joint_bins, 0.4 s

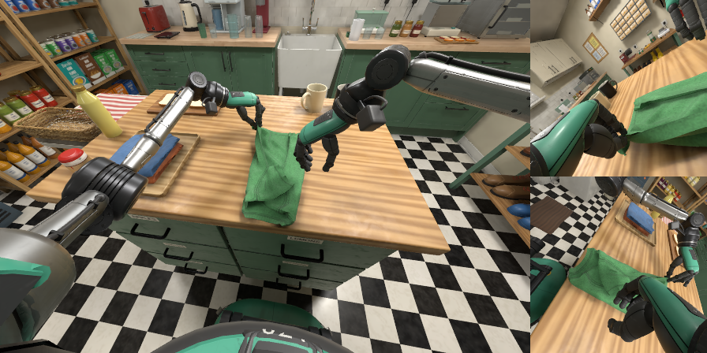R joints 98 44 -86 108 99 -71 -14, 439 -61 1000, -5 -22 -97, 21 95 -22, 26, tips 15 26 125, 21 67 125, 4 67 125, -13 68 122, -28 70 109. L joints 63 25 -33 60 89 -66 -56, 665 124 961, 17 -34 -93, -41 83 -38, 0, tips 15 -37 125, 22 -50 126, 3 -45 125, -12 -47 122, -28 -88 109. Torso joints 258. Base. Head 9 43. Camera 129 12 1307, 64 11 -76, 15 -99 -2

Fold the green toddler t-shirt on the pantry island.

128 128 128 128 128 128 128 69 128 128 128 128 128 128 128 128 128 128 128 128 128 128 128 132 129 126 129 126 123 133 0 128 128 128 128 128 128 128 128 128 128 128 128 128 128 128 128 128 128 128 128 128
